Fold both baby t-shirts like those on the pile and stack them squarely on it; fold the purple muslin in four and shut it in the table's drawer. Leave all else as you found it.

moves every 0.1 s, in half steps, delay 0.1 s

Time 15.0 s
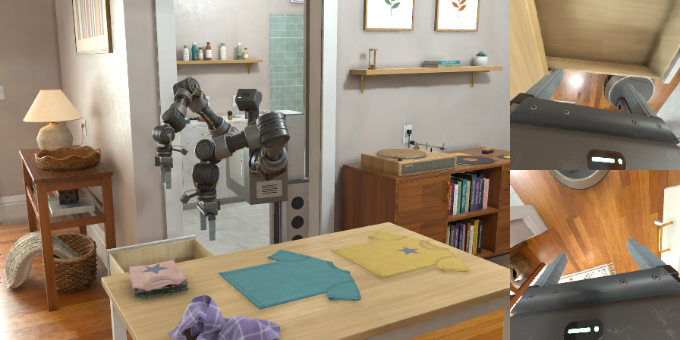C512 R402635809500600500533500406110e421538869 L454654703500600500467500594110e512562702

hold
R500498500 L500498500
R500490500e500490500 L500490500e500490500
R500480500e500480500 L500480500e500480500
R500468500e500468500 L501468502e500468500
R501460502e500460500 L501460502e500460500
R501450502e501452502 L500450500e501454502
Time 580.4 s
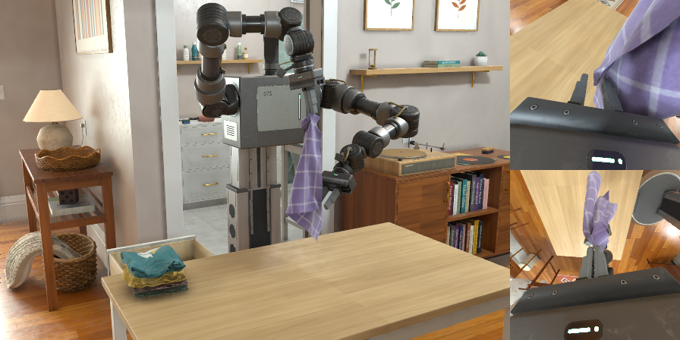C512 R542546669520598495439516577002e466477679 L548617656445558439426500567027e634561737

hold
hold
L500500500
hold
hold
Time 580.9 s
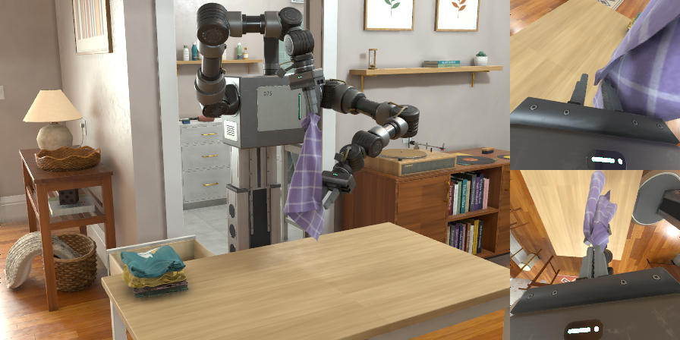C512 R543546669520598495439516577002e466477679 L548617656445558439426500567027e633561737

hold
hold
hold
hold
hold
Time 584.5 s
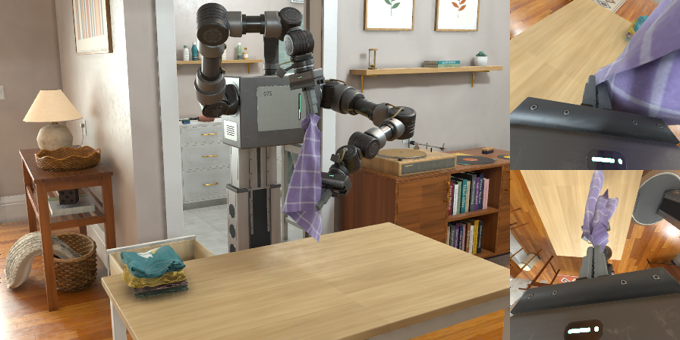C512 R543546669520598495439516577002e466477679 L544617653445557439425500566002e629562734

hold
hold
hold
hold
hold
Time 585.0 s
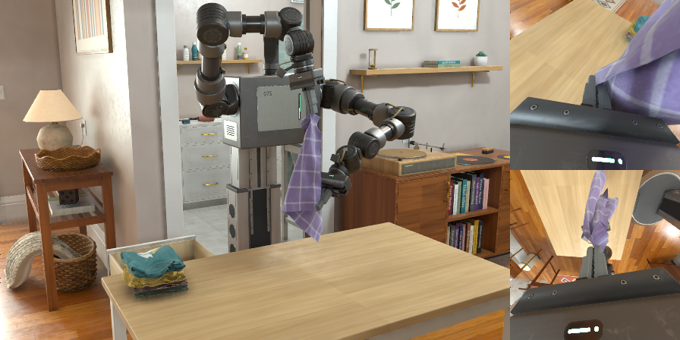C512 R543546669520598495439516577002e466477679 L544617653445557439425500566002e629562734

hold
hold
hold
hold
hold
hold
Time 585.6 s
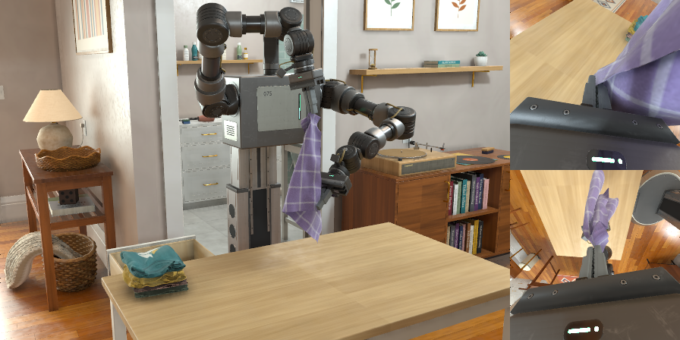C512 R543546669520598495439516577002e466477679 L544617653445557439425500566002e629562734

hold
hold
hold
hold
R493498500 L502498503501502497500
R487496498 L505496509504502495500
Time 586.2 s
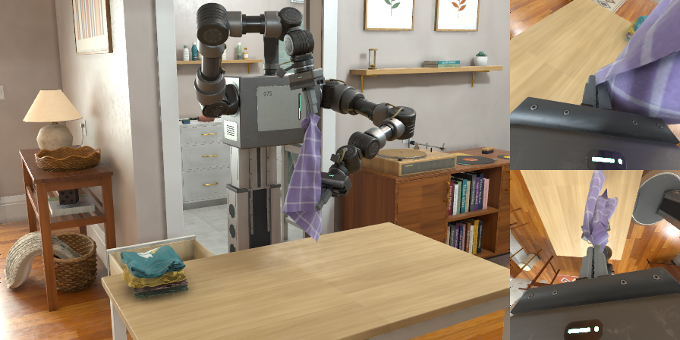C512 R543546669520598495439516577002e466477679 L544617653445557439425500566002e629562734

R476492498501502502500 L512490516507504491500
R466490497502504503500 L514484524509504488500
R456490496502504503500 L517478529511506484500
R451492496502504503500e462486514 L519474535515506482500e504432491
R449494496500504504500e460478519 L520472534517508481500
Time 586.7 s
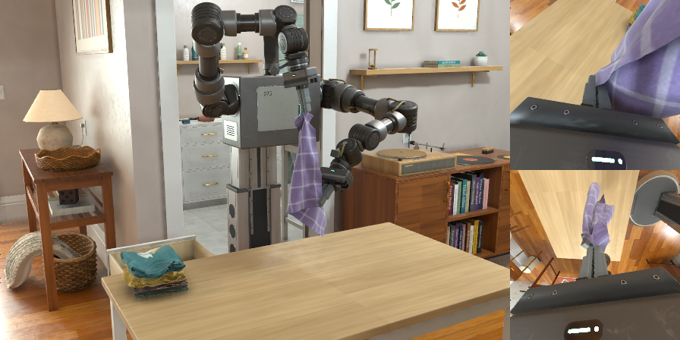C512 R536544668519598496440515578002e461477679 L547614657448564443427502569002e631555734

R449496496501504506500e464482517 L519470535516508479500
R450498495501504506500e466494509 L517468536516508479500
R452502494503504505500e465500504 L519464535516506479500
R455502494502504503500 L516462535517506481500
R457502495502504503500 L513460534515508482500
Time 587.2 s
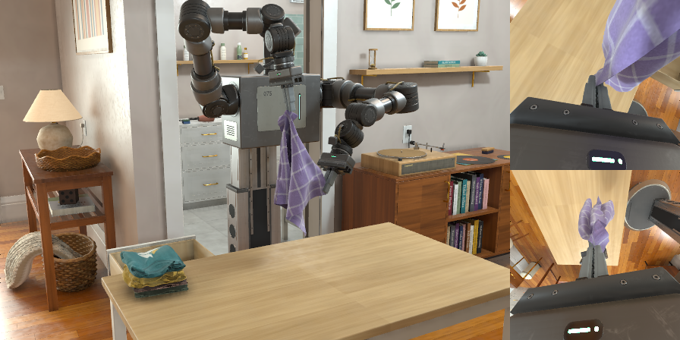C512 R524544667515599496442512581002e451474682 L551607666457579455432504573002e630538732

R456504496500506504500 L512460535515508482500
R459506497501506506500e474496511 L512462535514508480500
R460510496501504506500e474490515 L512464535516506479500
R460512496501504506500e475494513 L512464535517508481500
R461518497502504503500e472502503 L509464534517508481500
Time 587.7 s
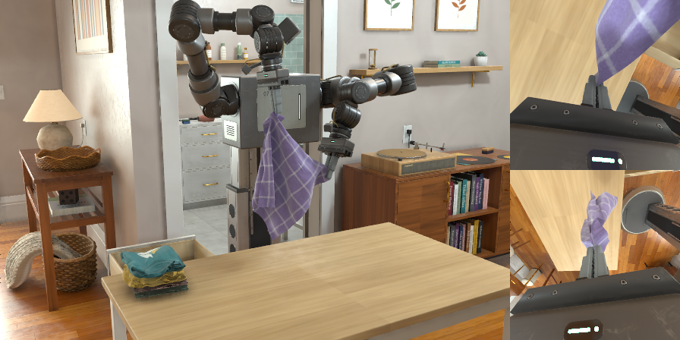C512 R514545666511599497445509583002e444473684 L555597674469589468437506577002e626522731

R461520497502506503500 L508464533515508482500
R464524498502504503500 L504464530514506480500
R464524498500504504500 L502466531516506479500
R467528499501504506500 L500466531517508481500
R469532500501504506500 L500466531515508482500
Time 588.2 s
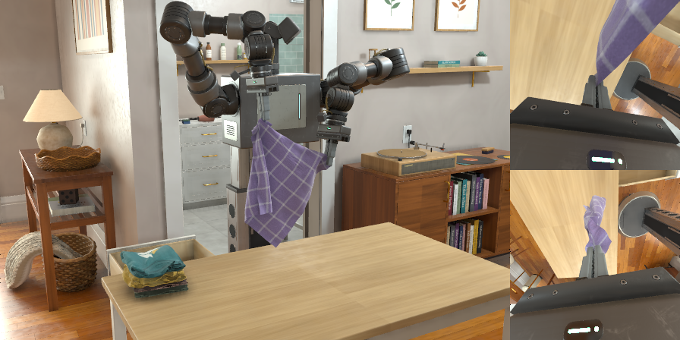C512 R504550665508600498447506585002e438475683 L556589682482597481442505582002e617509730

R472536500502504503500 L500466531515508482500
R475536501502504503500 L498466532514508480500e442442504
R476536503502506503500 L497464530516506479500e434432511
R476536503500506504500 L493462527516506479500e428428515
R479536503500504504500 L490462527515506482500e426436516
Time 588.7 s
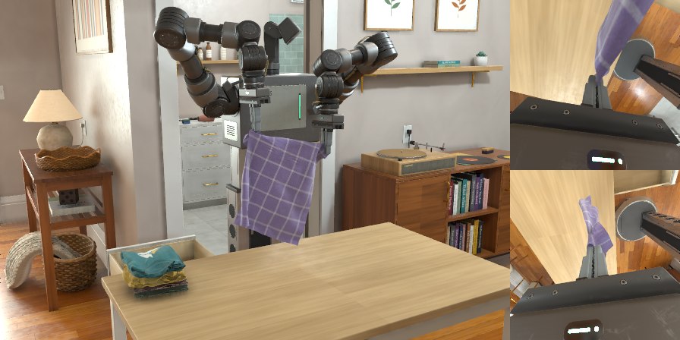C512 R498559665504600499451503587002e434480681 L556580690497600494448504586002e605496731

R481536504500504504500 L488462526515508482500e425446515
R487536505502504503500 L488466523513508483500e428454515
R489530504502504503500 L490470518512506486500e431460518
R493522504 L491478512510504489500e448470515
R495514503 L493486509505502492500
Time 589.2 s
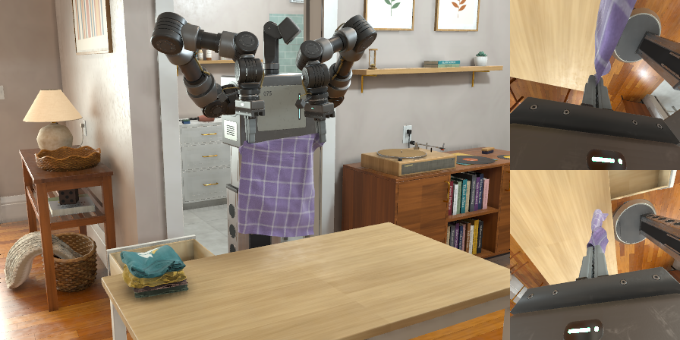C512 R493568666501600500454500589002e433484678 L553571695512599506454500589002e587483734

L499492505
hold
hold
hold
hold
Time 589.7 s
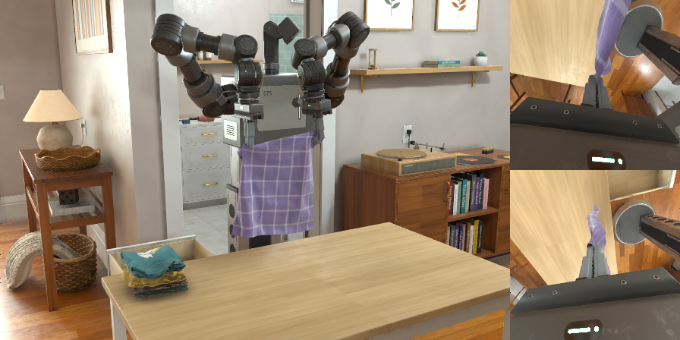C512 R493569666501600500454500589002e433485677 L552569697515598508454500589002e583480735

hold
hold
hold
hold
hold
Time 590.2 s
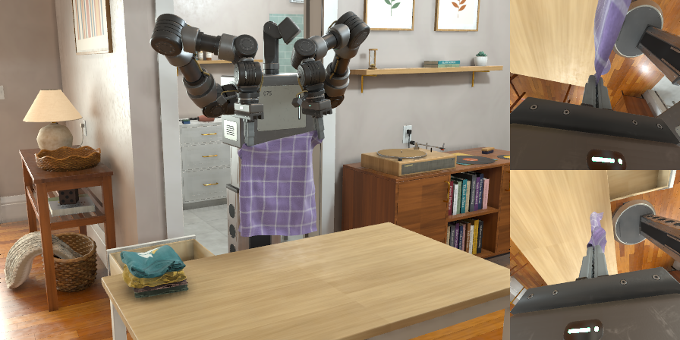C512 R493569666501600500454500589002e432485677 L552569697515598508454500589002e583480735

hold
hold
hold
hold
hold
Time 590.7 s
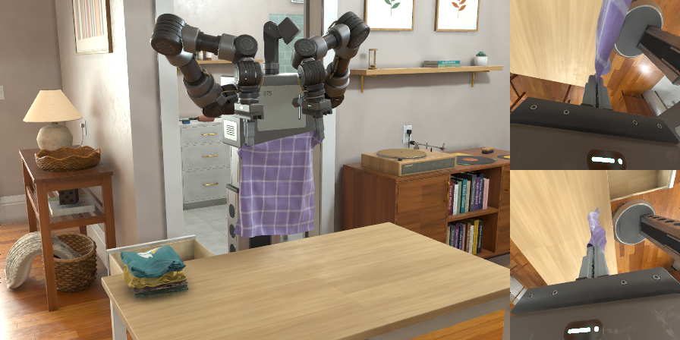C512 R493569666501600500454500589002e433485677 L552569697515598508454500589002e583480735

hold
hold
hold
hold
hold
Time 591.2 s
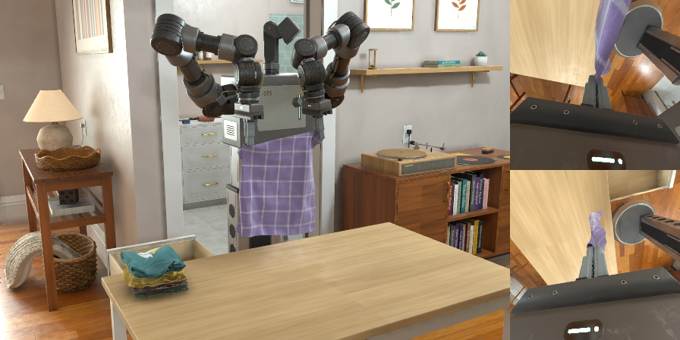C512 R493569666501600500454500589002e433485677 L552569697515598508454500589002e583480735

hold
hold
hold
hold
hold
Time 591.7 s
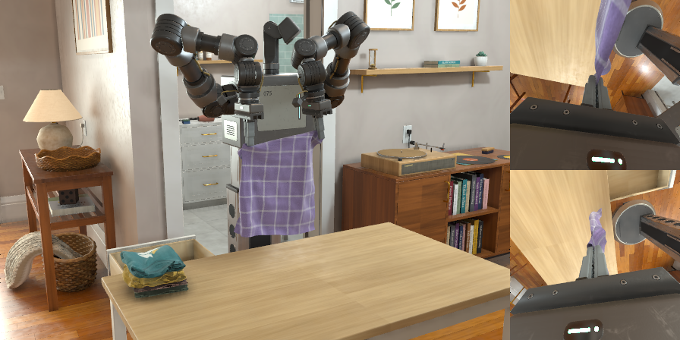C512 R493569666501600500454500589002e433485677 L552569697515598508454500589002e583480735

hold
hold
hold
hold
hold
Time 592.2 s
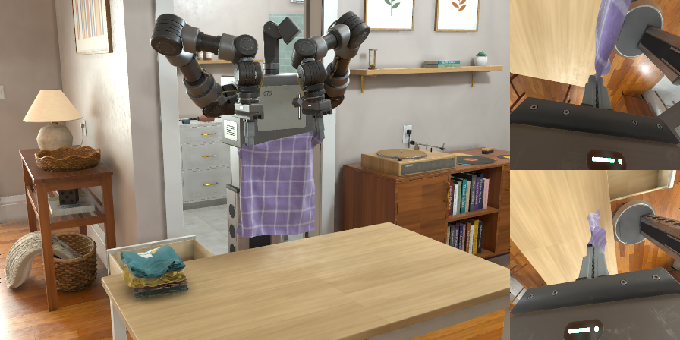C512 R493569666501600500454500589002e433485677 L552569697515598508454500589002e583480735

hold
hold
hold
hold
hold
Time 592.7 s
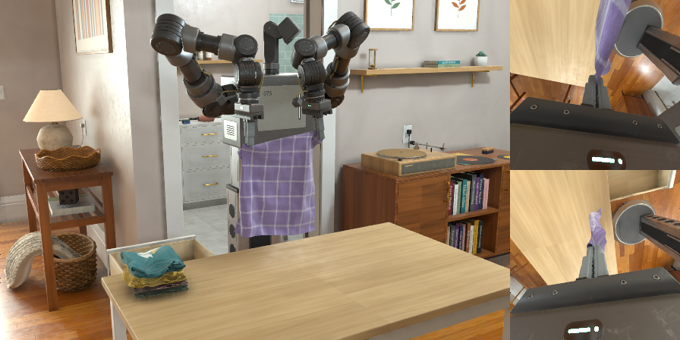C512 R493569666501600500454500589002e433485677 L552569697515598508454500589002e583480735

hold
hold
hold
R500502500501498502500 L501502502
R499504503501494502500 L499502503
R498506504500488500500 L500504504
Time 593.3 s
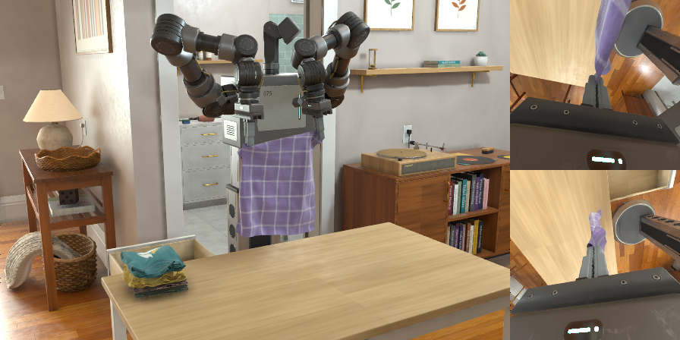C512 R493569666500600500454500589002e433485677 L552570697516598508454500589002e583480735

R496510505500480500500 L499506505
R494512506500474500500 L498508508
R495514508498472501500 L499510510
R495514508498470501500 L499510510
R495516508500470500500e498502501 L499510510
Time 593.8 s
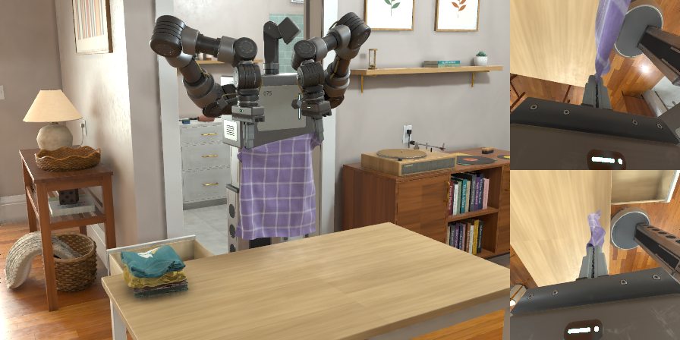C512 R492572667500600500439500579002e432486676 L552571698516598508454500589002e584481735

R495516508500470500500 L499510510
R495516508500470500500 L499510510
R493514509498470501500 L499510510
R493514509500470500500 L499510510
R495516508500470500500 L499510510
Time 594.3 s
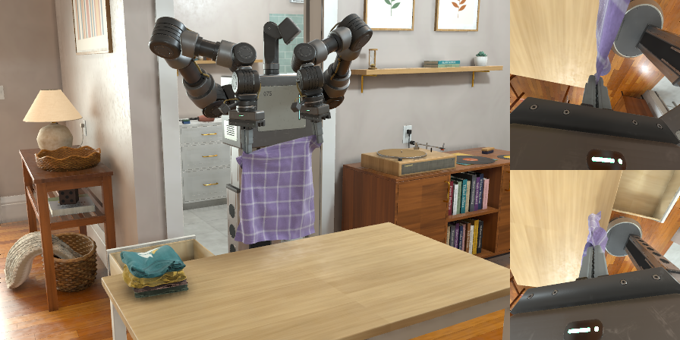C512 R491576669500600500421500561002e431487676 L551574700515598508454500589002e585482734

R495516508501470502500 L499510510
R494516506499470503500 L499510510
R494514506498470501500 L499510510
R495514508500472500500 L501508509
R495512508500476500500 L500506507
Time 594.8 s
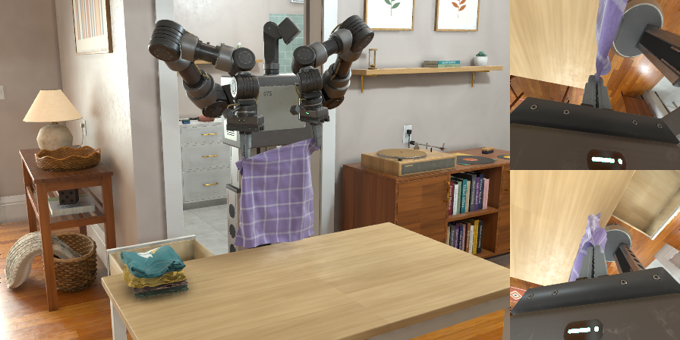C512 R489580671500600500408500539002e431489674 L551576702515598508454500589002e586484733

R496508505500482500500 L499504505
R498504501500490500500 L500504504
hold
R500500500498498501500
hold
